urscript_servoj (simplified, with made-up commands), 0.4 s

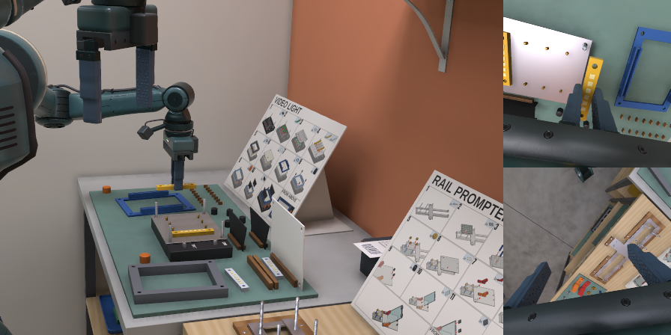R joints 143 59 -103 109 -53 112 -100, 333 -270 444, 0 0 -100, 43 90 0, 110. L joints 11 67 -6 103 68 -101 30, 383 461 112, 0 1 -100, -27 96 1, 15. Torso joints 437. Base. Camera 431 -1147 620, 8 96 -28, 100 -7 4
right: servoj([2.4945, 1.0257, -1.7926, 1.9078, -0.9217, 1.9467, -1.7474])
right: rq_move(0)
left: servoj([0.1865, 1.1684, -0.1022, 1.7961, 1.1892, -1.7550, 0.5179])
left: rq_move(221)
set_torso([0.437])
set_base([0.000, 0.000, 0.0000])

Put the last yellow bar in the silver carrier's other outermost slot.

left: servoj([0.2674, 1.0400, -0.2502, 1.7754, 1.0736, -1.7258, 0.5606])
left: rq_move(255)
